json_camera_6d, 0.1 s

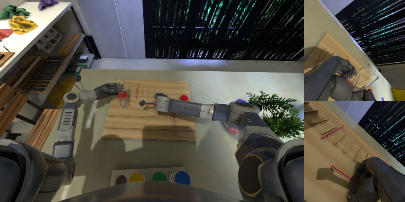R 37 29 770, 0 54 84, -1 -84 54, 7, tips 17 31 106, 18 63 107, 6 43 75, -10 40 66, -22 40 59. L -180 -74 666, 100 -3 4, 5 46 -89, 41, tips 15 -18 124, 21 -74 125, 4 -74 126, -12 -75 122, -27 -69 109. Base. Head 0 57. Camera 669, 0 -54 -84
{"right": {"position": [0.037, 0.029, 0.770], "rotation": [-1.000, 0.013, -0.004, -0.013, -0.844, 0.537], "gripper": 0.007, "thumb": [0.017, 0.031, 0.106], "index": [0.018, 0.063, 0.107], "middle": [0.006, 0.043, 0.075], "ring": [-0.010, 0.040, 0.066], "little": [-0.022, 0.040, 0.059]}, "left": {"position": [-0.180, -0.074, 0.666], "rotation": [-0.011, -0.887, -0.461, 0.047, 0.460, -0.887], "gripper": 0.041, "thumb": [0.015, -0.018, 0.124], "index": [0.021, -0.074, 0.125], "middle": [0.004, -0.074, 0.126], "ring": [-0.012, -0.075, 0.122], "little": [-0.027, -0.069, 0.109]}, "base": [0.000, 0.000, 0.000], "head": [0.000, 0.999]}

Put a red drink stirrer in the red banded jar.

{"right": {"position": [0.037, 0.030, 0.771], "rotation": [-1.000, 0.013, -0.005, -0.014, -0.842, 0.539], "gripper": 0.006, "thumb": [0.017, 0.033, 0.106], "index": [0.017, 0.060, 0.108], "middle": [0.006, 0.044, 0.074], "ring": [-0.010, 0.041, 0.066], "little": [-0.021, 0.040, 0.060]}, "left": {"position": [-0.180, -0.074, 0.667], "rotation": [-0.012, -0.888, -0.460, 0.046, 0.459, -0.887], "gripper": 0.026, "thumb": [0.017, -0.057, 0.111], "index": [0.021, -0.053, 0.120], "middle": [0.004, -0.061, 0.122], "ring": [-0.012, -0.069, 0.121], "little": [-0.027, -0.068, 0.109]}, "base": [0.000, 0.000, 0.000], "head": [-0.001, 0.997]}
